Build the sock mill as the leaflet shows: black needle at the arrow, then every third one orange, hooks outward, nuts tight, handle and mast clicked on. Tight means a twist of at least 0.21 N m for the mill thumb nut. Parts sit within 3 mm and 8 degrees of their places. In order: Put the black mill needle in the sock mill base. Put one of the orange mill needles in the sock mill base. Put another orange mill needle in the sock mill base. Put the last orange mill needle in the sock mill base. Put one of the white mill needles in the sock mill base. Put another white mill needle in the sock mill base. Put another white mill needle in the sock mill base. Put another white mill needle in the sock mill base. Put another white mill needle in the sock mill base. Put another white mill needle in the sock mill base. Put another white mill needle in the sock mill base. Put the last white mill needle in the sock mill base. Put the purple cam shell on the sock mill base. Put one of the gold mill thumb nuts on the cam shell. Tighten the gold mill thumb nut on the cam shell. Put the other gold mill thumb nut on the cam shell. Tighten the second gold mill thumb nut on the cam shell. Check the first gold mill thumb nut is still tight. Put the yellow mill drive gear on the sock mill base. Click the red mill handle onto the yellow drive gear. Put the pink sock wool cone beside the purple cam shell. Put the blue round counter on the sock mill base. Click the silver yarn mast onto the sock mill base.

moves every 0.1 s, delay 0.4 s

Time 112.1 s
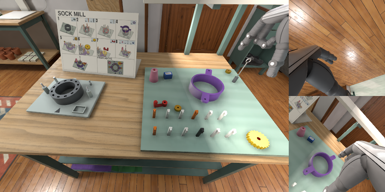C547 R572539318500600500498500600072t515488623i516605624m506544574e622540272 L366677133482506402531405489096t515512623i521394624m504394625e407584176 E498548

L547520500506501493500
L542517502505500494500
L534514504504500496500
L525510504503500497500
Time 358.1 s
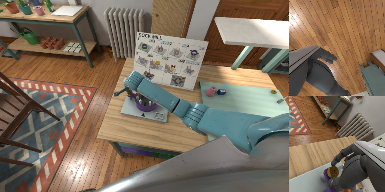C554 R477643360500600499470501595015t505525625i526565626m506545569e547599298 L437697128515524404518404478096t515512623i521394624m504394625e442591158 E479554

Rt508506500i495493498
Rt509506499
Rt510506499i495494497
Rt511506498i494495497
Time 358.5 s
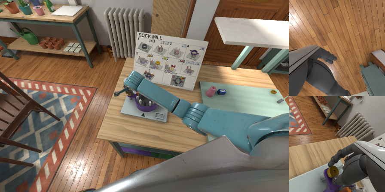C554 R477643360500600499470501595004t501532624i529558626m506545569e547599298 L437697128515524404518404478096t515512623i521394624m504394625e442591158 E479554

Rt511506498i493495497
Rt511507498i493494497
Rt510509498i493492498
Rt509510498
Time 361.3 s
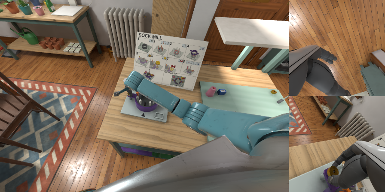C554 R477643360500600499470501595011t513528625i517563626m506545569e547599298 L437697128515524404518404478096t515512623i521394624m504394625e442591158 E479554

Rt489501500i510499500
Rt485505500i514495500
Rt486507500i513493500
Rt494508500i506492500
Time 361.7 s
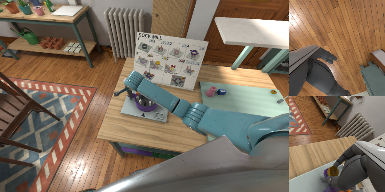C554 R477643360500600499470501595017t516524624i515567625m506545569e547599298 L438697128515524404518404478096t515512623i521394624m504394625e442591158 E479554

Rt502509500i499491499
Rt507511500i494490498
Rt509507500
Ri495494498
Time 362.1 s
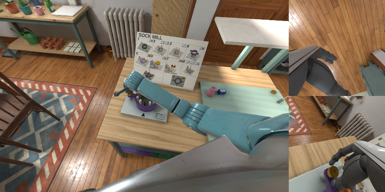C554 R477643360500600499470501595010t500528624i531562626m506545569e547599298 L438697128515524404518404478096t515512623i521394624m504394625e442591158 E479554

Rt508505499i495495498
Rt509505499
Rt510505498i494495497
Rt511506498i494494497
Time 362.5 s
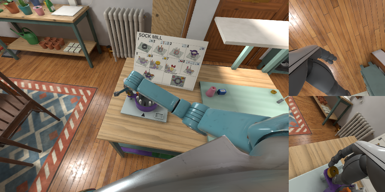C554 R477643360500600499470501595003t502533625i528557626m506545569e547599298 L437697128515524404518404478096t515512623i521394624m504394625e442591158 E479554

Rt511507498i493494497
Rt511508498i494493498
hold
Rt505500500i496500500
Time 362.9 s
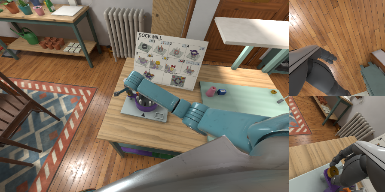C554 R477643360500600499470501595008t505530624i524561626m506545569e547599298 L438697128515524404518404478096t515512623i521394624m504394625e442591158 E479554

Rt503497499i498502499
Rt502495499i499504499
Rt498497500i502503500
Rt492499500i508501500
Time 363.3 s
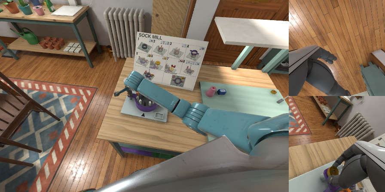C554 R477643360500600499470501595012t514527625i517564626m506545569e547599298 L438697128515524404518404478096t515512623i521394624m504394625e442591158 E479554

Rt486504500i513496500
Rt485507500i514493500
Rt491508500i509492500
Rt499509500i501492499
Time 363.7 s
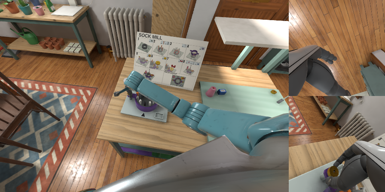C554 R477643360500600499470501595018t514523624i516568626m506545569e547599298 L438697128515524404518404478096t515512623i521394624m504394625e442591158 E479554

Rt506510499i496490498
Rt508510499i494490497
Rt508506499i495493498
Rt508505500i495494498
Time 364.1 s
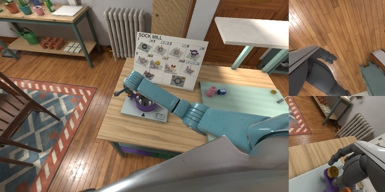C554 R477643360500600499470501595008t499530624i531561626m506545569e547599298 L438697128515524404518404478096t515512623i521394624m504394625e442591158 E479554

Rt509505499i494495498
Rt510505499i494495498
Rt511506498i493495497
Rt512506498i494494497
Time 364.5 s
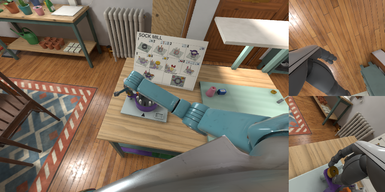C554 R477643360500600499470501595003t502533624i528558626m506545569e547599298 L437697128515524404518404478096t515512623i521394624m504394625e442591158 E479554

Rt511508498i494493497
Rt510509498i495491498
Rt508510498
Rt504499500i498501500
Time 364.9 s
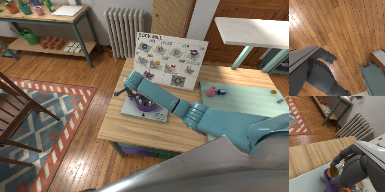C554 R477643360500600499470501595009t506529624i522562626m506545569e547599298 L438697128515524404518404478096t515512623i521394624m504394625e442591158 E479554

Rt502496499i499503499
Rt500496499i501504499
Rt494498500i505502500
Rt488501500i511498500
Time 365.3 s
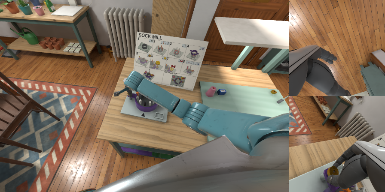C554 R477643360500600499470501595012t514527625i515564626m506545569e547599298 L438697128515524404518404478096t515512623i521394624m504394625e442591158 E479554

Rt485506500i514494500
Rt488508500i511492500
Rt496508500i505492499
Rt504509500i498491499
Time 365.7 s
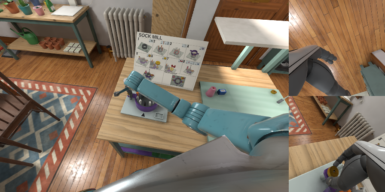C554 R477643360500600499470501595018t512524624i518568626m506545569e547599298 L438697128515524404518404478096t515512623i521394624m504394625e442591158 E479554

Rt507510499i494490497
Rt508507499i494493498
Rt508506500
Rt509505499i495494498
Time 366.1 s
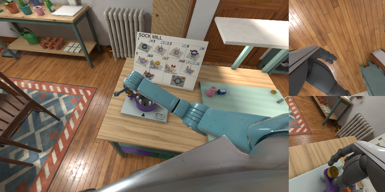C554 R477643360500600499470501595006t500531624i531559625m506545569e547599298 L438697128515524404518404478096t515512623i521394624m504394625e442591158 E479554

Rt510505499i495494498
Rt511506498i494494497
Rt511506498i493494497
Rt512507498i494493497
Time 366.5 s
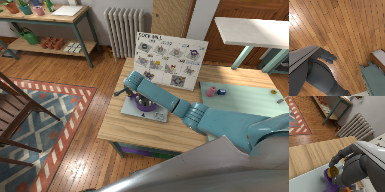C554 R477643360500600499470501595004t502532625i527558626m506545569e547599298 L438697128515524404518404478096t515512623i521394624m504394625e442591158 E479554

Rt511509498i494492497
hold
Rt504500500i496500500
Rt502497500i499502500
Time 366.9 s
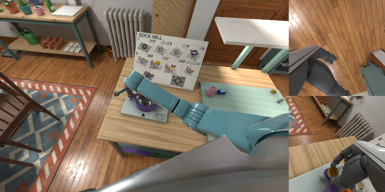C554 R477643360499600499470501595010t508528624i521563626m506545569e547599298 L438697128515524404518404478096t515512623i521394624m504394625e442591158 E479554

Rt501496499i500503499
Rt497497499i503502499
R500501500t491500500i509500500
Rt485504500i513496500
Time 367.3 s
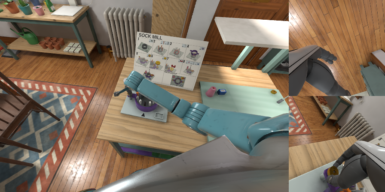C554 R477643360500600499470501595014t515526625i515565626m506545569e547599298 L438697128515524404518404478096t515512623i521394624m504394625e442591158 E479554

Rt486507500i514493500
Rt492508500i507492500
Rt500509500i500491499
Rt507511499i495490498
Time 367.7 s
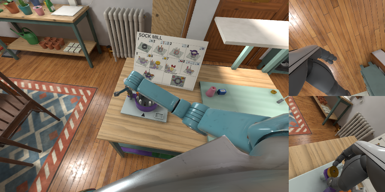C554 R477643360500600499470501595017t510524624i521567626m506545569e547599298 L437697128515524404518404478096t515512623i521394624m504394625e442591158 E479554

Rt508510499i494490498
Rt508506499i495493498
Rt509506500i495494498
Rt510505499i495494497
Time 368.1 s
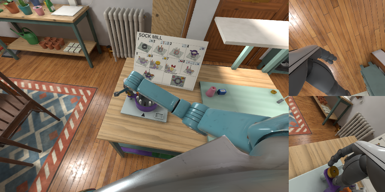C554 R477644360500600499470501595004t500532625i530558625m506545569e547599298 L437697128515524404518404478096t515512623i521394624m504394625e442591158 E479554

Rt511506499i494495497
Rt511506498i493494497
Rt511507498i493494497
Rt510509497i494492497
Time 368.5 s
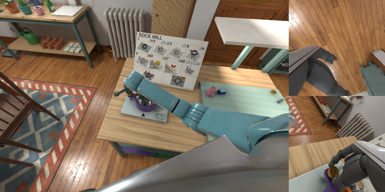C554 R477643360500600499470501595005t502531625i527559626m506545569e547599298 L438697128515524404518404478096t515512623i521394624m504394625e442591158 E479554

Rt509510497i495491497
hold
Rt502499500i498502500
Rt500496500i499504500
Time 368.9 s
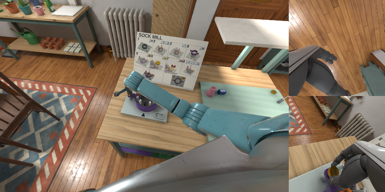C554 R477644360500600499470501595012t510527625i520563626m506545569e547599298 L438697128515524404518404478096t515512623i521394624m504394625e442591158 E479554

Rt498496500i501504500
Rt493498500i507501500
Rt487503500i512498500
Rt485507500i514494500
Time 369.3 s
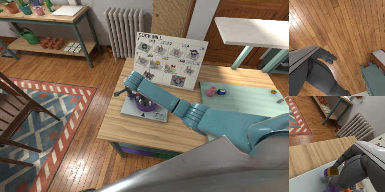C554 R477644360500600499470501595014t516526625i515565626m506545569e547599298 L438697127515524404518404478096t515512623i521394624m504394625e442591158 E479554

Rt490508499i510493499
Rt497509499i503492499
Rt505510499i497490498
Rt507510499i494490498
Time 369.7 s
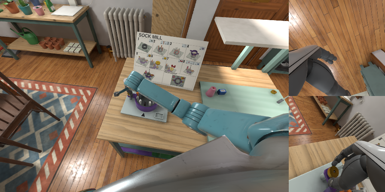C554 R477643360500600499470501595016t506524625i524566626m506545569e547599298 L438697128515524404518404478096t515512623i521394624m504394625e442591158 E479554

Rt508506500i495493499
Rt508506500
R500500500t509505500i495495498
Rt510506499i494495497
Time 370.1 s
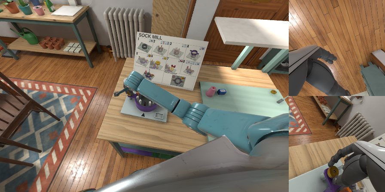C554 R477643360500600499470501595003t501533624i529557625m506545569e547599298 L437697128515524404518404478096t515512623i521394624m504394625e442591158 E479554

Rt511506498i494495497
Rt511506498i493494497
Rt511507497i494493497
Rt510508497i495492497
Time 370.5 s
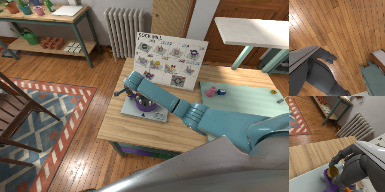C554 R477643360499600499470501595005t503531625i527559626m506545569e547599298 L437697128515524404518404478096t515512623i521394624m504394625e442591158 E479554

Ri497491497
Rt503499500i497501500
Rt502496500i499504500
Rt501496500i500504500
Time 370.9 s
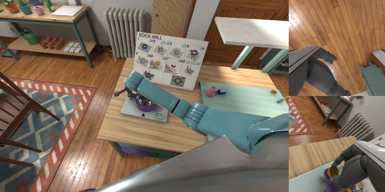C554 R477643360500600499470501595011t511528624i518563626m506545569e547599298 L438697128515524404518404478096t515512623i521394624m504394625e442591158 E479554

Rt496497500i504503500
Rt489501500i510499500
Rt485505500i514495500
Rt487507500i513493500
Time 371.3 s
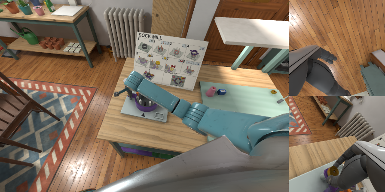C554 R477643360500600499470501595015t515525624i515566626m506545569e547599298 L438697128515524404518404478096t515512623i521394624m504394625e442591158 E479554

Rt494508500i506492499
Rt502509500i499491499
Rt507511499i494490498
Rt509507500
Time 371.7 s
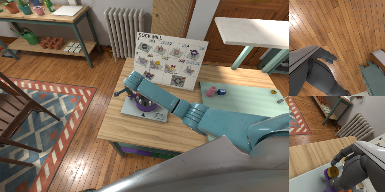C554 R477643360500600499470501595014t503526624i527565626m506545569e547599298 L438697128515524404518404478096t515512623i521394624m504394625e442591158 E479554

Ri495494498
Rt508505500i495494498
Rt509505499i495495498
Rt510505498i494495497
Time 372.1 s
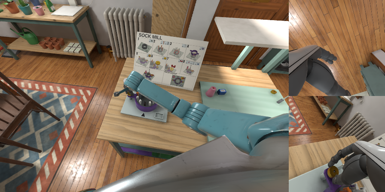C554 R477643360500600499470501595003t501533624i529557626m506545569e547599298 L437697128515524404518404478096t515512623i521394624m504394625e442591158 E479554

Rt511506498i493494497
Rt511507498i493494497
Rt511508497i495492497
Ri496491497
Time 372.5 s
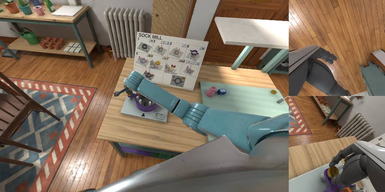C554 R477643360500600499470501595006t504531625i526560626m506545569e547599298 L438697128515524404518404478096t515512623i521394624m504394625e442591158 E479554

Rt505500500i497500500
Rt502497500i498502500
Rt501496500i499504500
Rt498497500i502503500
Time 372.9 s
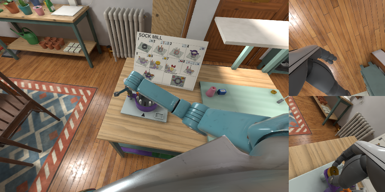C554 R477643360500600499470501595011t512528624i518564626m506545569e547599298 L438697128515524404518404478096t515512623i521394624m504394625e442591158 E479554

Rt492499500i508501500
Rt486503500i513497500
Rt485507500i514493500
Rt491508499i509492499
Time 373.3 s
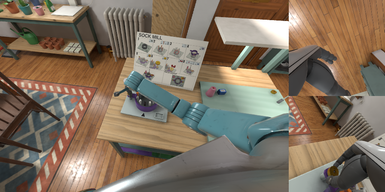C554 R477643360500600499470501595016t515524624i515567626m506545569e547599298 L438697128515524404518404478096t515512623i521394624m504394625e442591158 E479554

Rt499509500i501491499
Rt506510499i496490498
Rt508510499i494490497
Rt508506500i495493498
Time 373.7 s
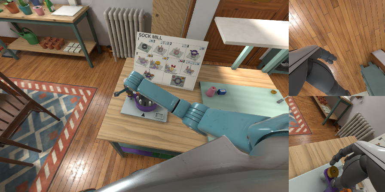C554 R477643360500600499470501595012t500527625i530563626m506545569e547599298 L438697128515524404518404478096t515512623i521394624m504394625e442591158 E479554

Rt508505500i495494498
Rt509505499i495494498
Rt510505498i494495497
Rt511505498i493494497
Rt512506498i493494497
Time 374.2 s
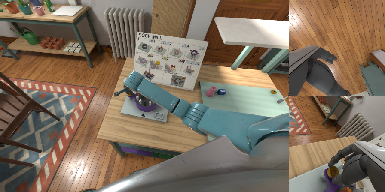C554 R477643360500600499470501595003t501533624i529558626m506545569e547599298 L437697128515524404518404478096t515512623i521394624m504394625e442591158 E479554

Rt512508498i494493497
Ri495491497
Rt508510498
Rt504499500i498501500
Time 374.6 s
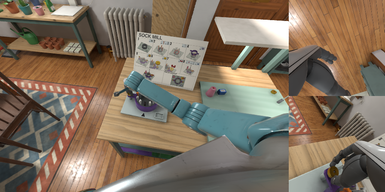C554 R477643360500600499470501595008t505530624i524561626m506545569e547599298 L438697128515524404518404478096t515512623i521394624m504394625e442591158 E479554

Rt502496500i499503500
Rt500496500i501503500
Rt494497500i505501500
Rt488501500i511498500
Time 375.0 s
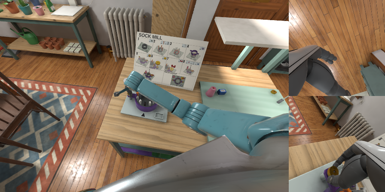C554 R477643360500600499470501595012t514527625i516564626m506545569e547599298 L437697128515524404518404478096t515512623i521394624m504394625e442591158 E479554

Rt485506500i514494500
Rt488508499i511493499
Rt496509499i505492499
Rt503510499i498491498
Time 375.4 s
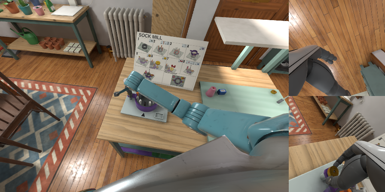C554 R477643360500600499470501595017t514524625i517567626m506545569e547599298 L438697128515524404518404478096t515512623i521394624m504394625e442591158 E479554

Rt507510499i494490498
Rt509506500
Ri495494498
Rt509505500i495494498
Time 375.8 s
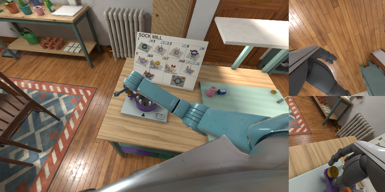C554 R477643360500600499470501595007t499530624i531560625m506545569e547599298 L438697128515524404518404478096t515512623i521394624m504394625e442591158 E479554

Rt510505499i495494497
Rt511506498i494494497
Rt511506498i493494497
Rt512507498i493493497
